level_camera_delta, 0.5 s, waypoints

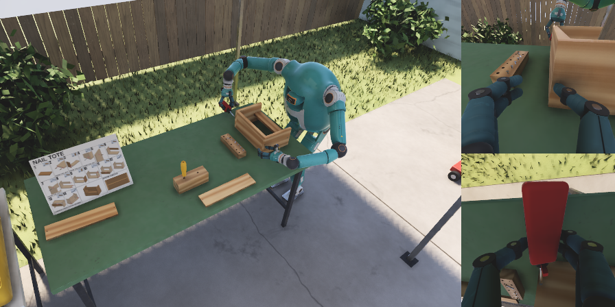R 33 1288 1859, -3 97 -25, 84 16 52, 34, tips 0 -22 142, 12 30 148, -12 30 148. L 269 1285 1424, -62 26 74, 78 4 63, 49, tips 0 34 145, 12 -33 146, -12 -33 146. Base. Camera 1359, 3 68 73, 100 -5 0

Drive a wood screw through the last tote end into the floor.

R508498490499499497485t500536480i500462484m500463484 L493500512501498501507t500507502i500499500m500500500 B500500500
